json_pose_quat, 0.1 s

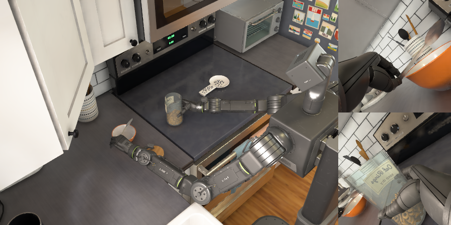R 661 126 71, 22 96 -18, 97 -22 1, 76, tips 13 -6 104, 18 84 105, 4 82 107, -10 82 103, -23 89 85. L 694 460 59, 77 18 -61, -59 -17 -79, 0, tips 15 -34 103, 19 -45 106, 4 -43 104, -11 -41 103, -23 -41 92. Camera -360 982 1293, 57 -46 -68, -66 -75 -4
{"right": {"position": [0.661, 0.126, 0.071], "rotation": [0.398, -0.599, -0.479, -0.503], "gripper": 0.076, "thumb": [0.013, -0.006, 0.104], "index": [0.018, 0.084, 0.105], "middle": [0.004, 0.082, 0.107], "ring": [-0.010, 0.082, 0.103], "little": [-0.023, 0.089, 0.085]}, "left": {"position": [0.694, 0.460, 0.059], "rotation": [0.341, -0.712, 0.547, -0.278], "gripper": 0.000, "thumb": [0.015, -0.034, 0.103], "index": [0.019, -0.045, 0.106], "middle": [0.004, -0.043, 0.104], "ring": [-0.011, -0.041, 0.103], "little": [-0.023, -0.041, 0.092]}}

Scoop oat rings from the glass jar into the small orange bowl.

{"right": {"rotation": [0.398, -0.600, -0.479, -0.502], "gripper": 0.061, "thumb": [0.013, 0.039, 0.102], "index": [0.017, 0.063, 0.107], "middle": [0.004, 0.053, 0.102], "ring": [-0.010, 0.079, 0.104]}, "left": {"position": [0.694, 0.460, 0.058], "thumb": [0.016, -0.059, 0.090], "index": [0.015, -0.023, 0.096], "middle": [0.004, -0.037, 0.101], "ring": [-0.009, -0.033, 0.100], "little": [-0.023, -0.040, 0.092]}}
